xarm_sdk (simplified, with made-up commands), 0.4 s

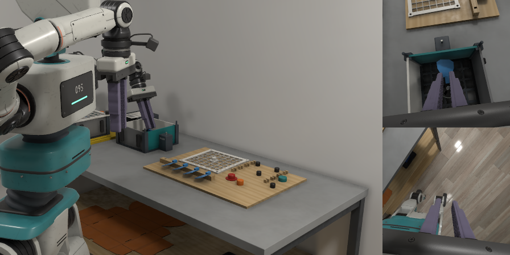R 330 -174 1189, 0 0 -100, 0 -100 0, 26. L 131 706 933, 37 -24 -90, -51 -86 1, 15. Base. Camera 761 -1283 1521, -21 94 -27, 97 23 2
right.set_servo_cartesian([329.7, -174.5, 1189.2, 179.9, 0.0, -0.1])
right.set_gripper_position(172)
left.set_servo_cartesian([131.0, 706.3, 933.2, 179.1, -25.9, -30.6])
left.set_gripper_position(98)
base.move(0.0, 0.0, 0.0)

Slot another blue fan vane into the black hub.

right.set_servo_cartesian([329.7, -174.4, 1189.3, 179.9, 0.0, -0.1])
left.set_servo_cartesian([140.5, 692.5, 986.2, 179.2, -23.1, -25.7])
base.move(-0.3, 0.0, 0.0)
